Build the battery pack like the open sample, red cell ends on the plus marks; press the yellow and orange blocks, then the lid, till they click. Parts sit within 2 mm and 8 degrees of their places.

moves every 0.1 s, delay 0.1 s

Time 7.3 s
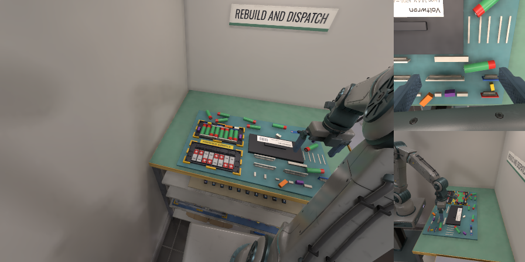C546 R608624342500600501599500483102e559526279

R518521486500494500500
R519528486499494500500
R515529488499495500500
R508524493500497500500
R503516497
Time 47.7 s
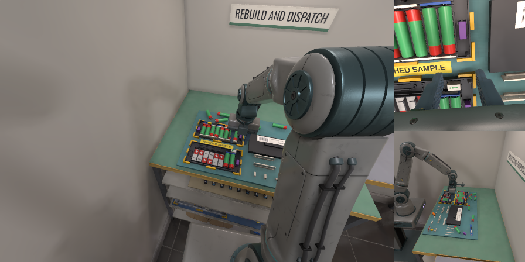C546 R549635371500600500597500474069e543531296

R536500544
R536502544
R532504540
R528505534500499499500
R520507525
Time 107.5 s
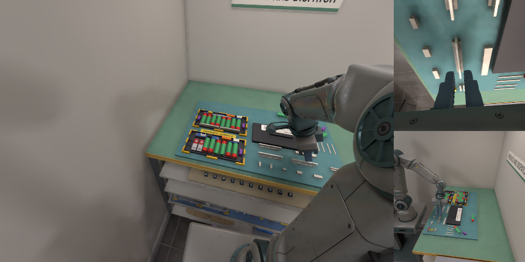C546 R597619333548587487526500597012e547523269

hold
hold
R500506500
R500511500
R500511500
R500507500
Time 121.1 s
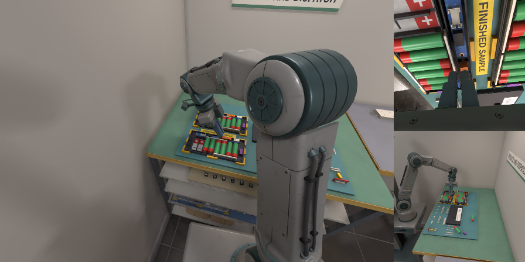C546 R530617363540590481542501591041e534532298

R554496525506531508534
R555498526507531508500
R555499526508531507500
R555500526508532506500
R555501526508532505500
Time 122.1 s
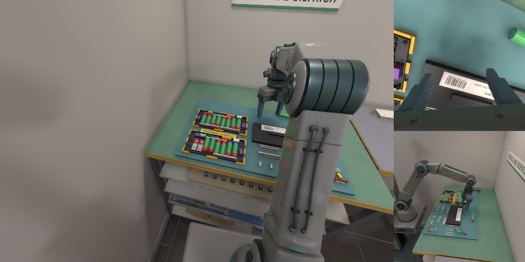C546 R585617389500599488600500503075e557542315

R547505522509527499500
R538506519508522498500
R525506513506515498500
R515506507503509499500
R506504503501504499500
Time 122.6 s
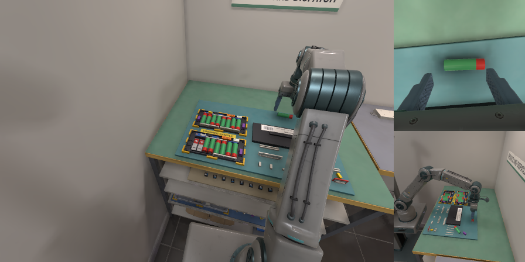C546 R602620398500600500595500469075e564548320

hold
hold
hold
hold
R500504500
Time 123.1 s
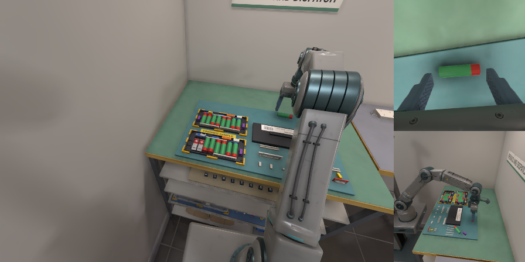C546 R602621398500600500595500468075e564548320

R500509499500501500500
R500512499
R500510500
R500507500
R500504500
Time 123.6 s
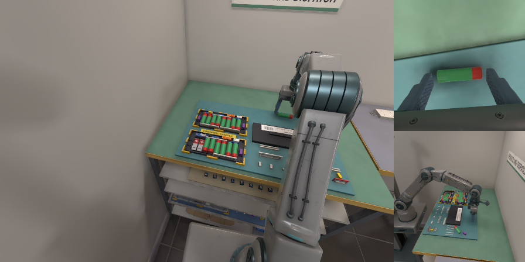C546 R602625398500600500594500467075e564549321

hold
hold
R500501500500500500480
hold
hold
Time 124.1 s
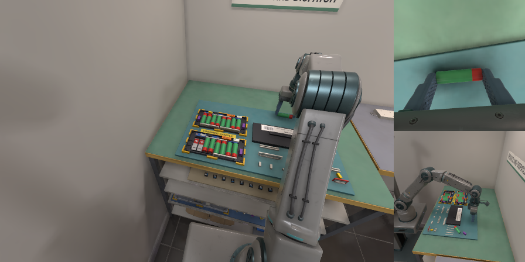C546 R602625398500600500594500467064e564549321

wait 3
R500497500
R500493500
R500488500
R498485499500499500500
R488483495500494501500
R474482489501488501500
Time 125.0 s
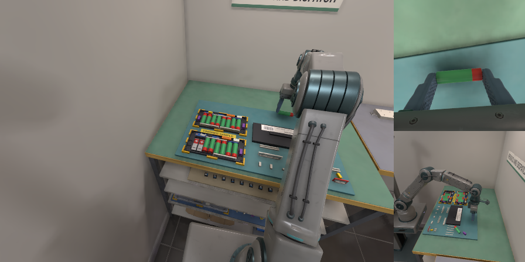C546 R601620397500600500595500470064e563547319

R458485482500481501500
R447489478500476501500
R440493476500473502500
R438494475500472502500
R438496475499472502500
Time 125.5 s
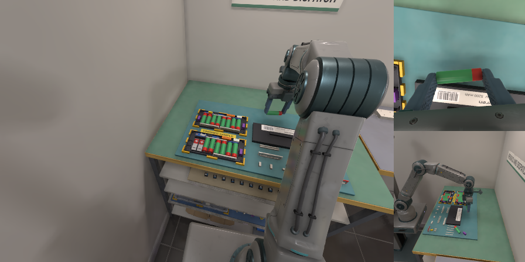C546 R578615388498600501600502505064e553535304

R438498475499472502500
R439498475499472502500
R439498475499472502500
R438500475499472502500
R438501475499472502500
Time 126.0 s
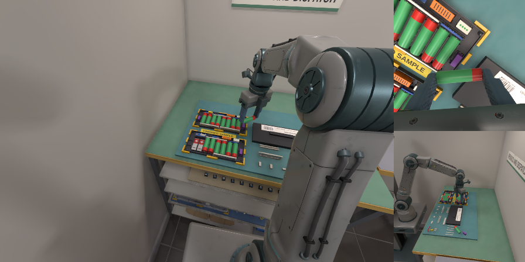C546 R544614374496600498582505556064e546528291

R439501475499472502500
R439502476498472501500
R439503476498473501500
R440504476498473501500
R447505479499476501500
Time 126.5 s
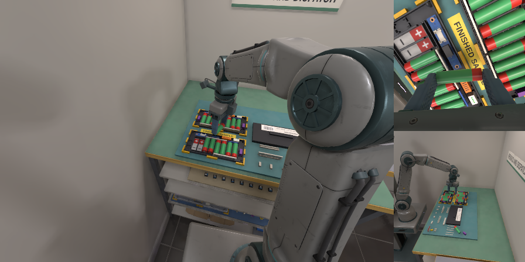C546 R516615362496600493551507586064e540527286

R456506482499480501500
R471507488499487501500
R483506493499492501500
R493504497
hold
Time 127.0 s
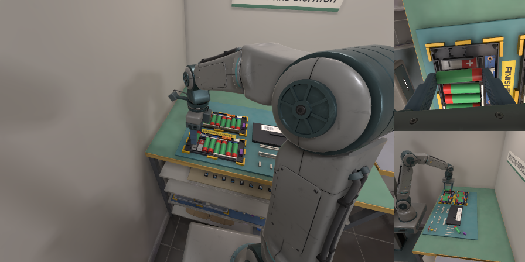C546 R499618355497600491526509596064e537527287

hold
hold
hold
R501502500
R501504500501500500500
R500506500
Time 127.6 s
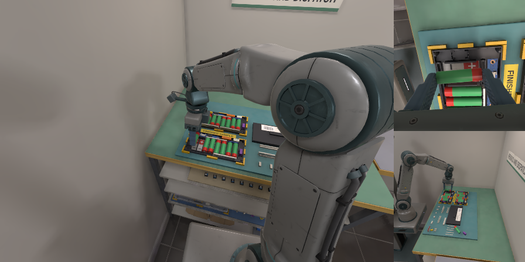C546 R499619355497600491526509596064e537527287

R500505500
R500505500
R500504500
R500505500
R500505500
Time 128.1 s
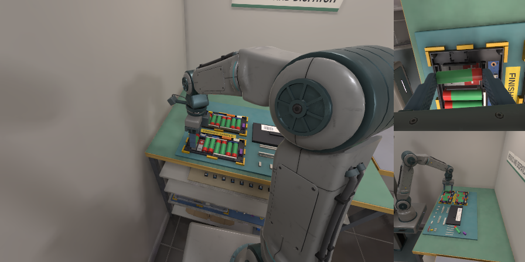C546 R499622355497600492526509596064e537528288

R501503501
R501501502
R500501501504500499500
R500503500508500498500
R500504500508500498500
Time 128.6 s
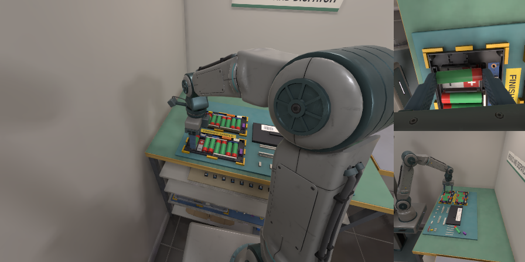C546 R499623355498600497526503596064e536527287

R500505500
R500505500
R500506500
hold
hold
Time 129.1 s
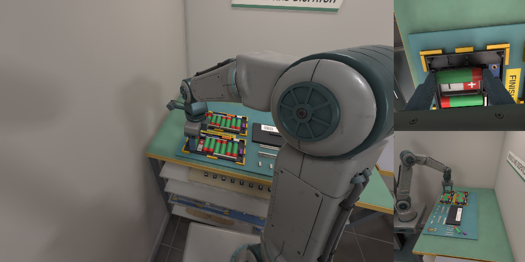C546 R499625355499600500526500596064e536527286

R501502500
R501500500499499500510
R501500500499499500508
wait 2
R500498500
R500493500
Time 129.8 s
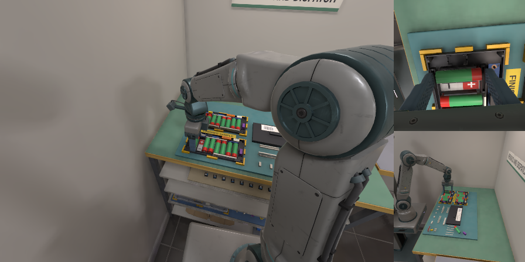C546 R499625355499600500525501597072e536527286

R502488500500501500500
R514486501500503500500
R530487502500506500503
R548490503500510500500
R560493504500512500500
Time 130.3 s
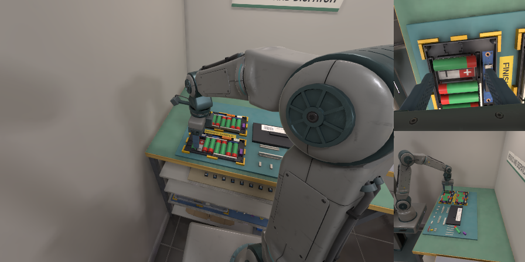C546 R510619356499600500533500594075e539525281

R566495504500513500500
R567496504500513500500
R567497504500514499500
R567499505500514499500
R567499505500514499500
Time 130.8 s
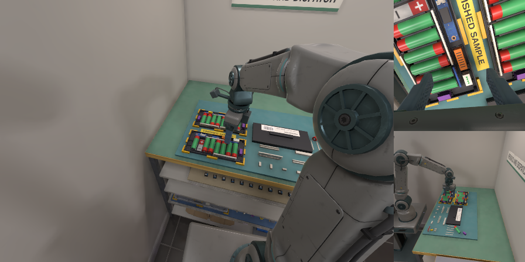C546 R540617358499600500552500585075e545524277

R567499505500513500500
R567500505500513500500
R567501505500513499500
R567501504500514499500
R567501504500514499500
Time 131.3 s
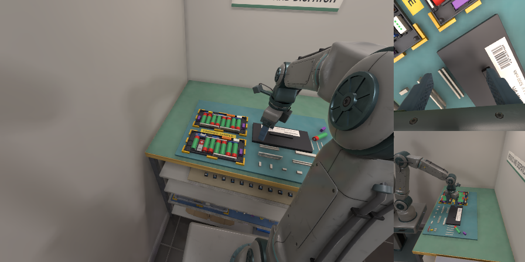C546 R577617361499600500572500569075e552526283

R567502504500513500500
R567503505500513499500
R566503505500513499500
R564503505500513499500e523515526
R558504504500512500500e522516524
